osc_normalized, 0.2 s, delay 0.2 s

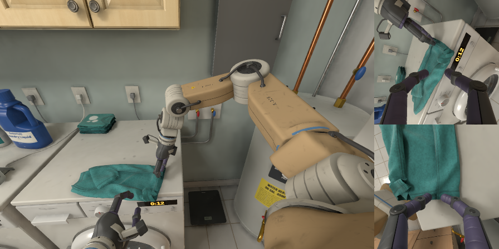R 447 -273 36, 11 22 -97, 50 -86 -14, 16, tips 0 -17 146, 0 16 146. L 373 -129 74, 59 -65 -48, -62 2 -79, 30, tips 0 23 146, 0 -23 147. Base. Head -45 31. Camera 89 -65 499, 60 -60 -52, -70 -71 0

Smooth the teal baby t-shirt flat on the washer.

[-0.016, 0.052, 0.088, 0.002, -0.020, -0.042, 0.63, 0.000, -0.009, 0.000, 0.000, 0.000, 0.000, 0.000, 0.000, 0.000, 0.000, 0.000, 0.000, 0.53, 0.000, 0.000, 0.000, 0.000, 0.000, 0.000, 0.000, 0.000, 0.000, 0.000, 0.000]
